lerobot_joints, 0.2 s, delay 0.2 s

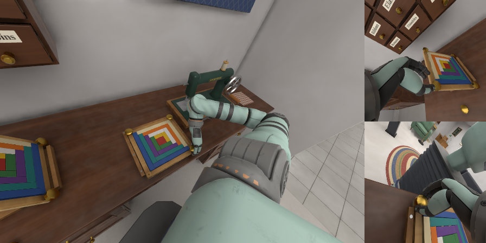R joints -24 71 19 127 148 -121 -67, 208 -382 32, -3 3 -100, -66 75 5, 25, tips 14 20 104, 20 58 105, 5 59 104. L joints 97 66 -46 128 122 -128 125, 466 130 305, 0 0 -100, -100 0 0, 25, tips 12 -21 104, 20 -59 105, 5 -58 105. Torso joints 170. Base. Head -54 41. Camera 162 -77 524, 28 -60 -75, -79 -58 18
{"right_j1.pos": -23.7, "right_j2.pos": 70.7, "right_j3.pos": 19.3, "right_j4.pos": 126.7, "right_j5.pos": 147.8, "right_j6.pos": -120.8, "right_j7.pos": -67.0, "right_grip.pos": 31, "right_thumb_x.pos": 14.1, "right_thumb_y.pos": 20.4, "right_thumb_z.pos": 104.2, "right_index_x.pos": 20.3, "right_index_y.pos": 58.0, "right_index_z.pos": 104.8, "right_middle_x.pos": 4.5, "right_middle_y.pos": 58.5, "right_middle_z.pos": 104.3, "left_j1.pos": 97.2, "left_j2.pos": 65.7, "left_j3.pos": -46.3, "left_j4.pos": 127.9, "left_j5.pos": 121.6, "left_j6.pos": -127.5, "left_j7.pos": 125.4, "left_grip.pos": 31, "left_thumb_x.pos": 12.3, "left_thumb_y.pos": -20.6, "left_thumb_z.pos": 104.0, "left_index_x.pos": 20.4, "left_index_y.pos": -58.6, "left_index_z.pos": 105.3, "left_middle_x.pos": 5.2, "left_middle_y.pos": -58.0, "left_middle_z.pos": 104.8, "t1.pos": 169.6, "forward.pos": 0.0, "left.pos": 0.0, "turn_left.pos": 0.0, "pan.pos": -54.4, "tilt.pos": 41.4}

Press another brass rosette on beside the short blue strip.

{"right_j1.pos": -23.9, "right_j2.pos": 70.8, "right_j3.pos": 19.5, "right_j4.pos": 126.9, "right_j5.pos": 147.8, "right_j6.pos": -120.6, "right_j7.pos": -66.8, "right_grip.pos": 34, "right_thumb_x.pos": 14.0, "right_thumb_y.pos": 18.9, "right_thumb_z.pos": 104.3, "right_index_x.pos": 20.1, "right_index_y.pos": 59.4, "right_index_z.pos": 104.9, "right_middle_x.pos": 4.6, "right_middle_y.pos": 59.9, "right_middle_z.pos": 104.6, "left_j1.pos": 97.2, "left_j2.pos": 65.8, "left_j3.pos": -46.3, "left_j4.pos": 127.9, "left_j5.pos": 121.7, "left_j6.pos": -127.5, "left_j7.pos": 125.3, "left_grip.pos": 31, "left_thumb_x.pos": 12.4, "left_thumb_y.pos": -20.6, "left_thumb_z.pos": 104.0, "left_index_x.pos": 20.3, "left_index_y.pos": -58.6, "left_index_z.pos": 105.3, "left_middle_x.pos": 5.2, "left_middle_y.pos": -58.0, "left_middle_z.pos": 104.8, "t1.pos": 169.2, "forward.pos": -0.1, "left.pos": -0.1, "turn_left.pos": 0.0, "pan.pos": -54.3, "tilt.pos": 41.4}
